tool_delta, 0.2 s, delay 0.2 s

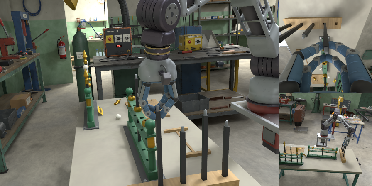R 33 225 634, -4 99 17, -98 -1 -20, 5, tips 18 -9 145, 18 12 145, -18 5 145, -18 -4 145. Base. Camera 505, -1 26 96, 100 5 0

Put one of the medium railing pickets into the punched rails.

R472511416500500500495t500533476i500453462m500456461r500544459 B500500500
